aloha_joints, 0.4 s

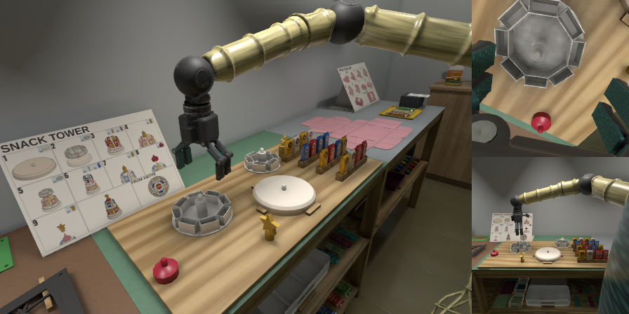R joints 107 21 63 71 -69 -76 -23, 918 -71 947, 2 0 -100, -92 38 -2, 112. Torso joints 599. Base. Camera 734 480 1246, 16 -89 -42, -99 -15 -5
[1.867, 0.360, 1.106, 1.240, -1.197, -1.322, -0.408, 1.00, 0.599, 0.000, 0.000, 0.000]

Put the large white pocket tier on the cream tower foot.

[1.785, 0.341, 1.151, 1.162, -1.250, -1.337, -0.535, 1.00, 0.600, 0.000, 0.000, 0.001]
